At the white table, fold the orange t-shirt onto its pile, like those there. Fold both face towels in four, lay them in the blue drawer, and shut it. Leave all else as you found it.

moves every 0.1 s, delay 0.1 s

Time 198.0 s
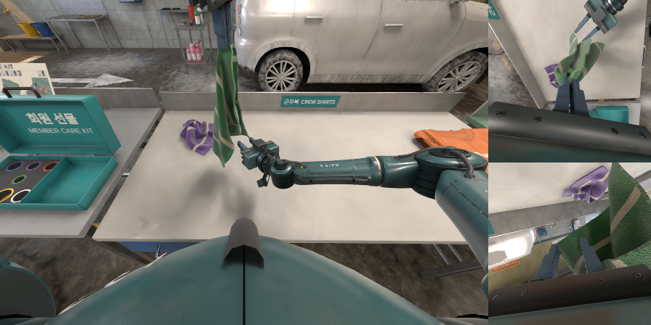C548 R496602366456524586411500454036e588563299 L485527359500596527450524417004e429489294 E500548

hold
hold
hold
hold
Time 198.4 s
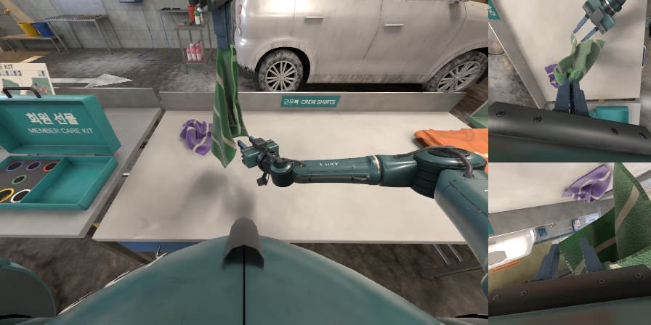C548 R496602367456525586411500454036e588563300 L485527359500596527450524417004e429489294 E500548

hold
hold
hold
hold
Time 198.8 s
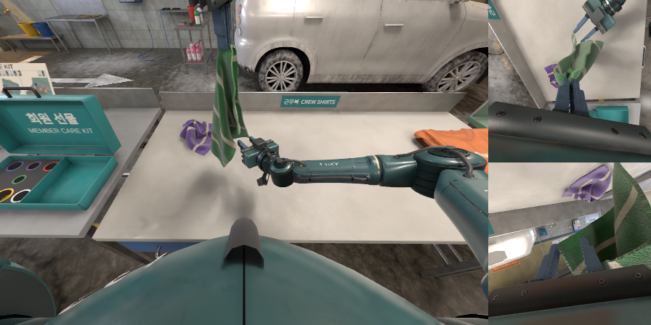C548 R496602367456525586411500454036e588563300 L485527359500596527450524417004e429489294 E500548

hold
hold
hold
hold
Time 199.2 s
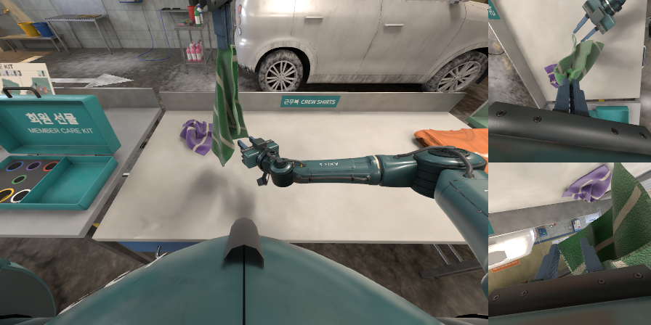C548 R496602367456525586411500454036e588563300 L485527359500596527450524417004e429489294 E500548

hold
hold
hold
hold
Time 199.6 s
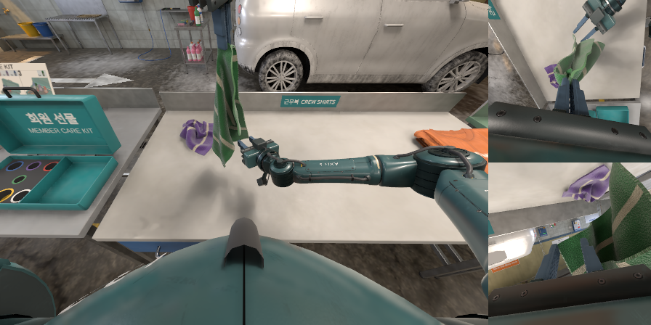C548 R496602367456525586411500454036e588563300 L485527359500596527450524417004e429489294 E500548

hold
R500500500500500500503
R502500498500498500500
R505500496500495500500
R508500494500491500500
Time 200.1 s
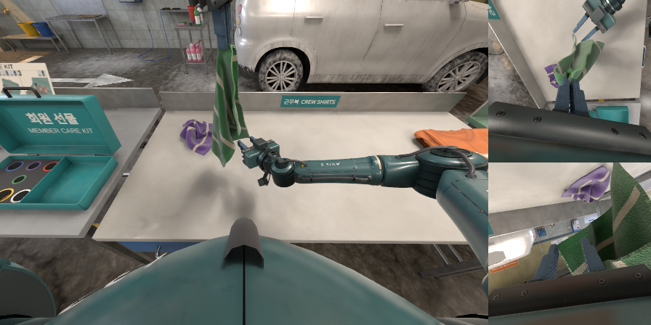C548 R497602366454525585412500453039e589563299 L485527359500596527450524417004e429489294 E500548

R510500493500489500506
R511500492500488500500
R512500491500487500503
R512500491500487501500
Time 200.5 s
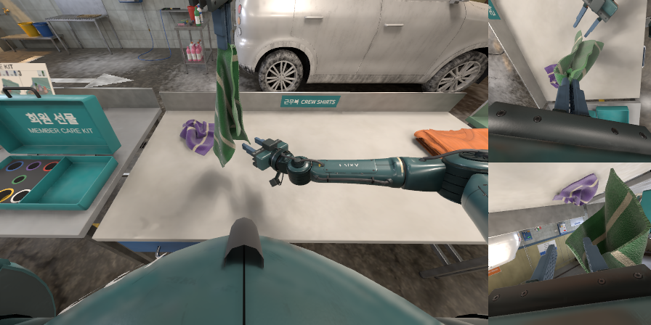C548 R501602363441525577421500439048e597561295 L485527359500596527450524417004e429489294 E500548

R511499492500488501500
R508500493500491500500
R506500495501493500500
R503500498
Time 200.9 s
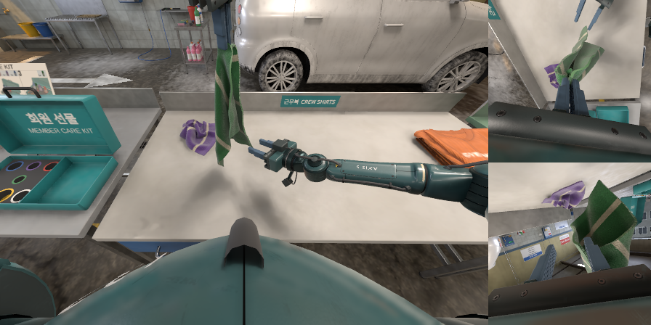C548 R505602360429524566432500427048e604562288 L485527359500596527450524417004e429489294 E500548

R502500500500499500503
hold
R500500500
hold
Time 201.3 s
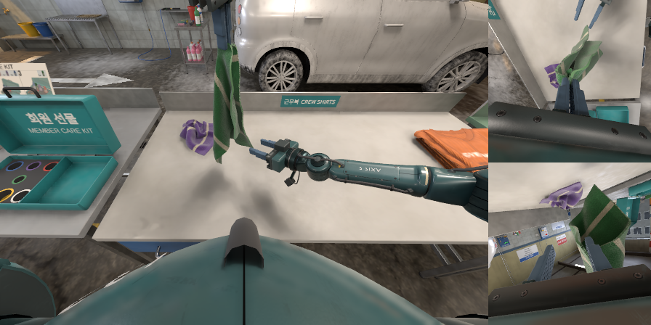C548 R506602360428524565433500426051e605563286 L485527359500596527450524417004e429489294 E500548

hold
hold
hold
hold
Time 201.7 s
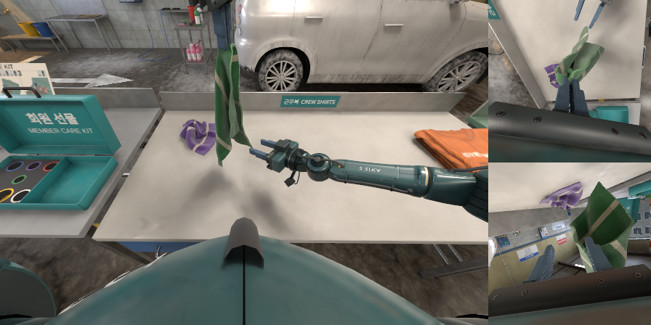C548 R506602359428524565433500426051e605563286 L485527359500596527450524417004e429489294 E500548

hold
hold
hold
hold
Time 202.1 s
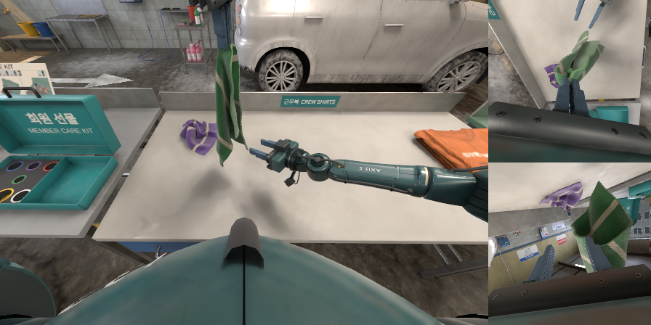C548 R506602360428524565433500426051e605563286 L485527359500596527450524417004e429489294 E500548

hold
hold
hold
hold
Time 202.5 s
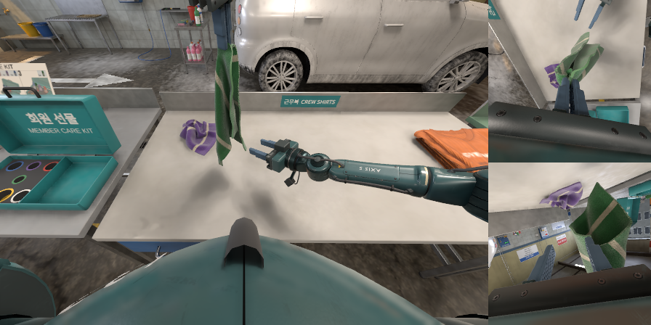C548 R506602360428524565433500426051e605563286 L485527359500596527450524417004e429489294 E500548

hold
hold
hold
hold
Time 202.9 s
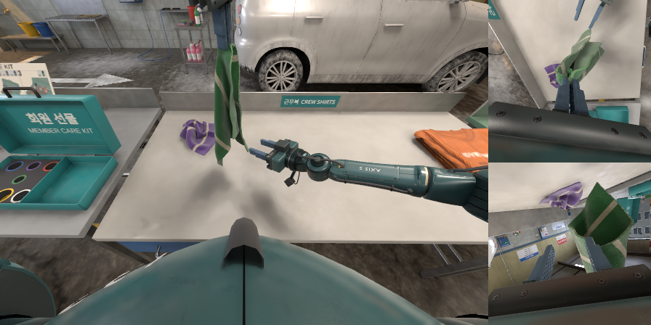C548 R506602360428524565433500426051e605563286 L485527359500596527450524417004e429489294 E500548

hold
hold
hold
hold
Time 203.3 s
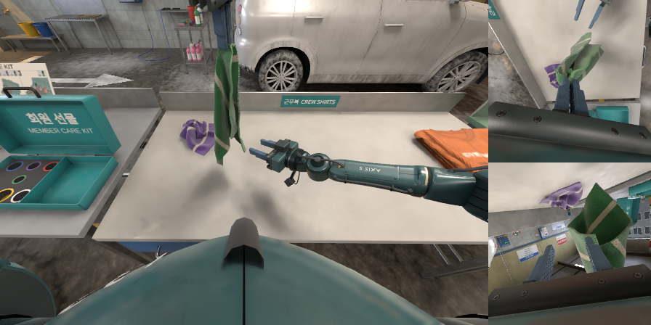C548 R506602360428524565433500426051e605563286 L485527359500596527450524417004e429489294 E500548

hold
hold
hold
hold
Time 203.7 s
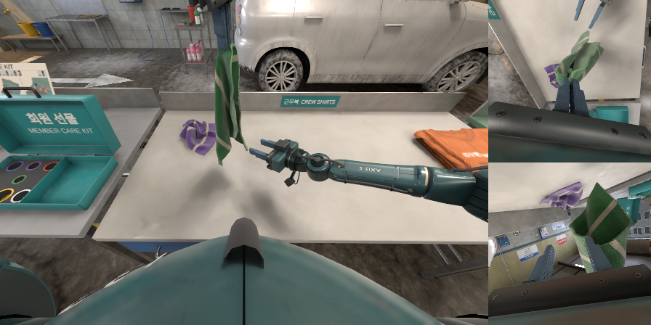C548 R506602360428524565433500426051e605563286 L485527359500596527450524417004e429489294 E500548

hold
hold
hold
hold
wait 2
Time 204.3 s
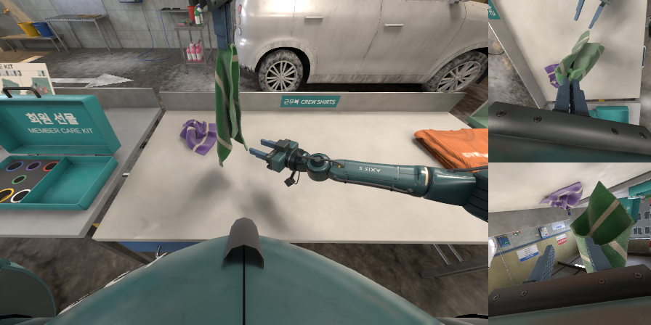C548 R506602360428524565433500426051e605563286 L485527359500596527450524417004e429489294 E500548

hold
hold
hold
hold
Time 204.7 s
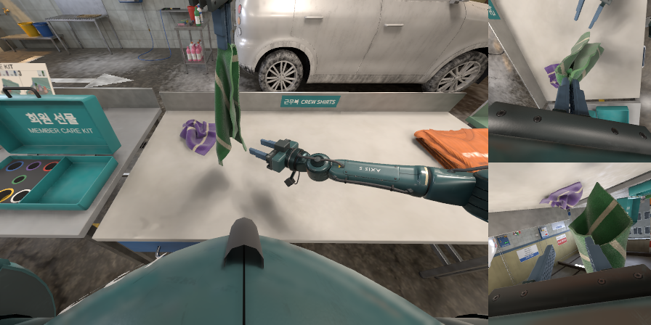C548 R506602360428524565433500426051e605563286 L485527359500596527450524417004e429489294 E500548

hold
hold
hold
hold
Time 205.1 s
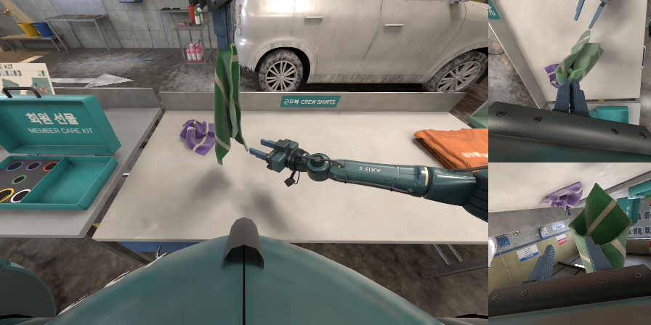C548 R506602360428524565433500426051e605563286 L485527359500596527450524417004e429489294 E500548

hold
hold
hold
hold
hold
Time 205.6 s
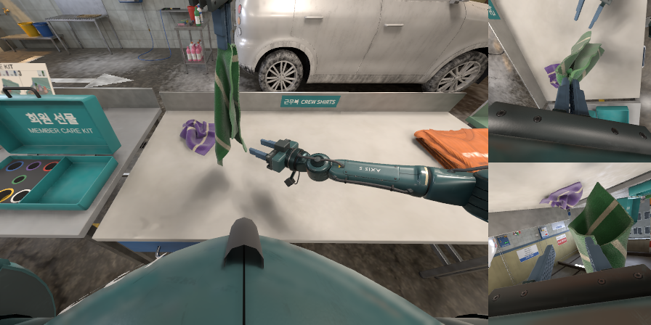C548 R506602360428524565433500426051e605563286 L485527359500596527450524417004e429489294 E500548

hold
hold
hold
hold
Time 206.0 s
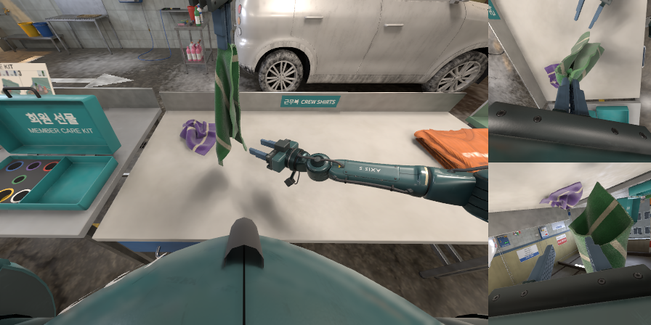C548 R506602360428524565433500426051e605563286 L485527359500596527450524417004e429489294 E500548

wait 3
R500499497500502500500
R500498494500504500500
R500497492500506500500
R501497491500507500503e500490504
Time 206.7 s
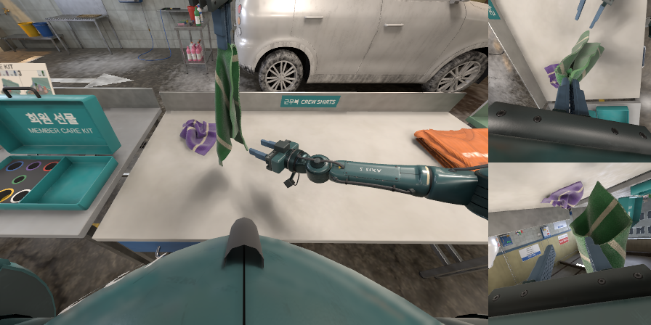C548 R506602358430524567431500428051e605562287 L485527359500596527450524417004e429489294 E500548

R501498489500509500500
R500497489500510500504
R499498490500510500500
R499498492500510500500
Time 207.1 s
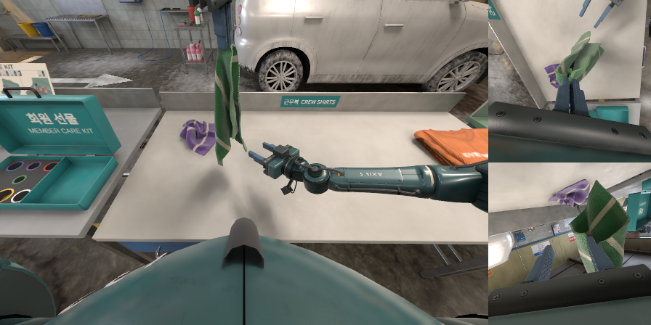C548 R506601354439524575422500437055e605559288 L485528359500596527450524417004e429489294 E500548

R499500494499510499500
R497500495499510499500
R492500496500509500500
R489500497500510500500
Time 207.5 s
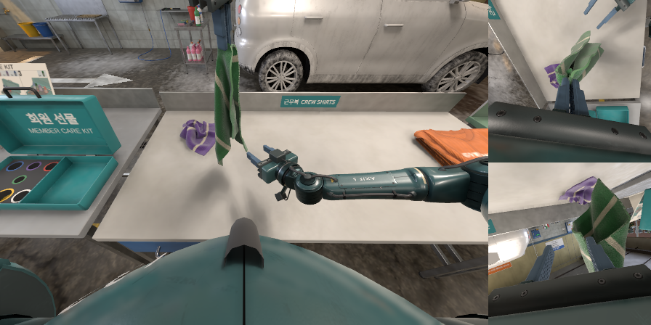C548 R506600351449525583415500448055e601561291 L485528359500596527450524417004e429489294 E500548

R487500498500509500500
R487500498500508500500
R489500499500507500500
R491500500500505500500
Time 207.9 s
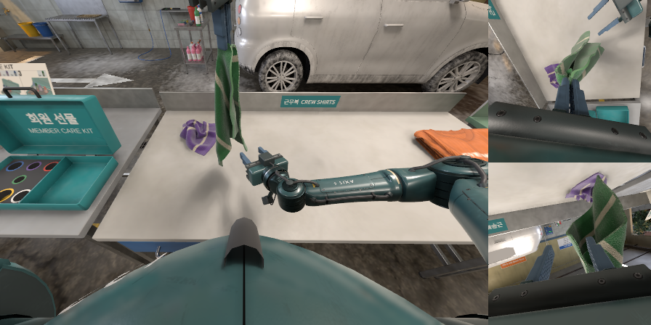C548 R500600350463525589408500461055e593566296 L485528359500596527450524417004e429489294 E500548

hold
hold
R500500500
hold
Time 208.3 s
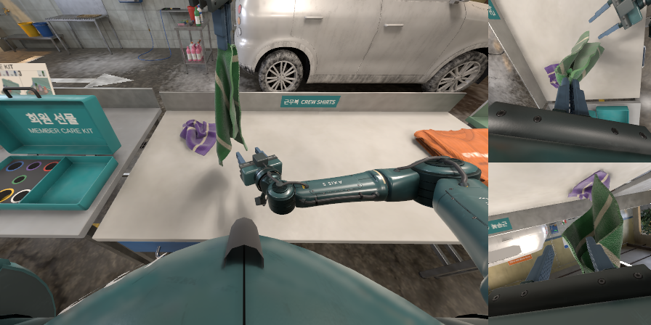C548 R498600350467525591406500466055e589568297 L485528359500596527450524417004e429489294 E500548

hold
R499500503
R499501506
R499502509
R500502511
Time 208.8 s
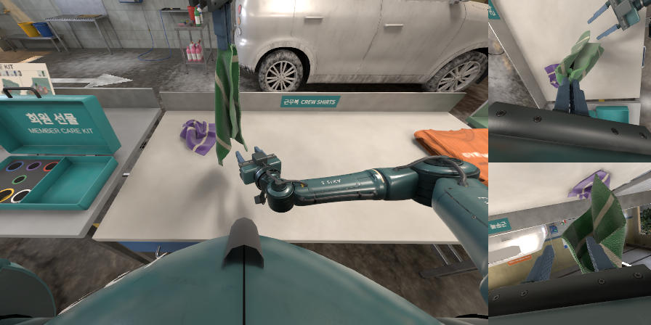C548 R498600352466525591406500465055e588567297 L485528359500596527450524417004e429489294 E500548

R499502512
R499503514
R499503514
R499503514e495497504
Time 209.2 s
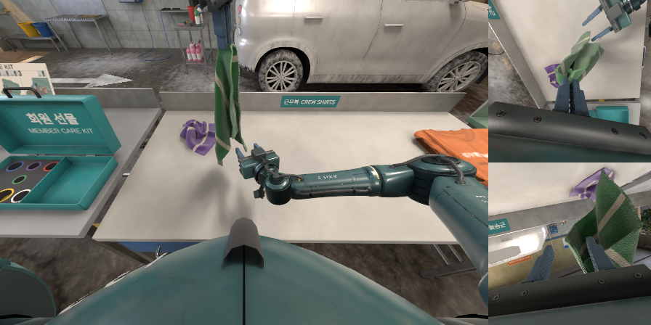C548 R497602357467525591406500465055e587567298 L485528359500596527450524417004e429489294 E500548

R498503513e495497504
R499502512e496499503
R499501509e497500502
R500501507e497500501
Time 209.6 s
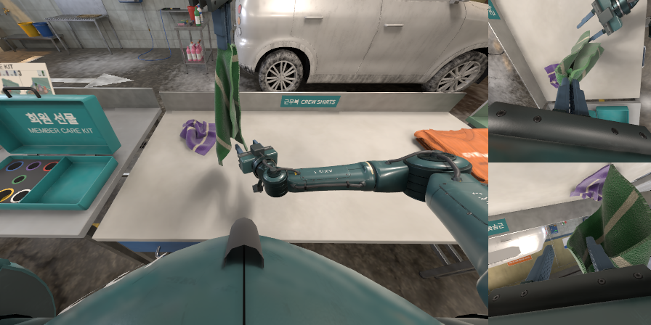C548 R497602363467525591406500466055e585566300 L485527359500596527450524417004e429489294 E500548

R500501504e498499501
R500501501
hold
hold
hold
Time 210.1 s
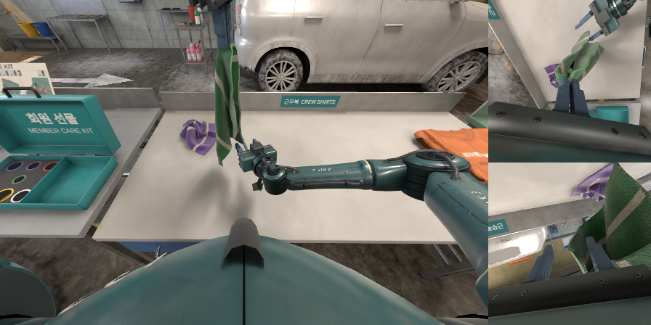C548 R497603364467525591406500465055e585566300 L485527359500596527450524417004e429489294 E500548

R500500500500500500460
R500500500500500500460
R500500500500500500460
R500500500500500500468
hold
